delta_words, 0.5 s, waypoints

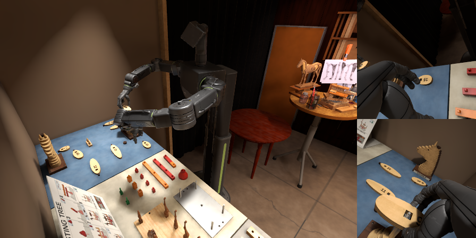R -378 569 1143, 13 97 -21, -77 -3 -63, 32, tips 12 16 105, 20 61 106, 5 60 105, -8 36 47, -19 35 43. L -228 587 805, 1 100 0, -17 0 -99, 55, tips 13 -5 104, 20 -73 105, 5 -73 105, -8 -34 55, -18 -33 50. Base. Camera 789, -1 51 86, 100 2 0

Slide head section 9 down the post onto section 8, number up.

R right 1 down 12 close 14t502519495i499488498m500492498r500500500l501499501 L right 0 open 1t500500500i500501500m500501500r500500500l500500500 B500500499
